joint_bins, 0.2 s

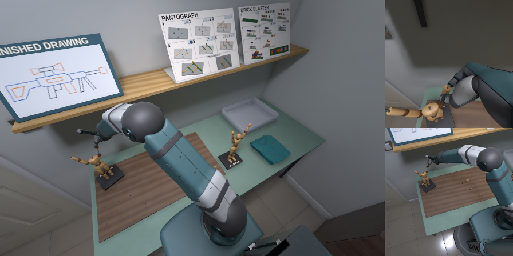R joints -29 42 88 8 63, 658 375 326, 3 63 -77, 93 -30 -21, 5, tips 15 33 124, 16 61 125, 7 45 63. Torso joints 755. Base. Head -28 47. Camera 11 136 947, 61 -32 -73, -46 -89 0

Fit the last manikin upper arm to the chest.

126 138 127 120 127 0 128 128 128 128 128 128 128 128 128 128 128 128 128 128 128
